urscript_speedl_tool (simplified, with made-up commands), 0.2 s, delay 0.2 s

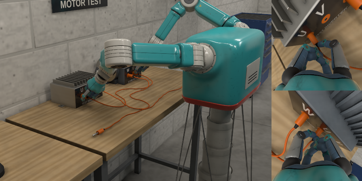R 12 539 1829, -46 84 28, 52 0 85, 0, tips 0 -12 120, -12 0 96, 0 -3 113, 17 0 76. L -220 548 1431, -51 79 33, 54 -1 84, 29, tips 0 12 119, -12 0 96, 0 -30 123, 17 0 76. Base. Camera 600, 0 34 94, 100 -1 0

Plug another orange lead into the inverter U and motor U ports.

right: speedl(in_tool([-0.016, -0.002, -0.010, 0.00, 0.00, 0.00]), a=5)
right: rq_move(255)
right: set_thumb([0.000, -0.004, 0.005])
right: set_index([0.000, 0.000, 0.000])
right: set_middle([0.000, 0.000, 0.000])
right: set_ring([0.000, 0.000, 0.000])
left: speedl(in_tool([0.000, 0.000, 0.000, 0.00, 0.00, 0.00]), a=5)
left: rq_move(212)
left: set_thumb([0.000, -0.020, -0.015])
left: set_index([0.000, 0.000, 0.000])
left: set_middle([0.000, 0.000, 0.000])
left: set_ring([0.000, 0.000, 0.000])
set_base([0.000, 0.000, 0.00])
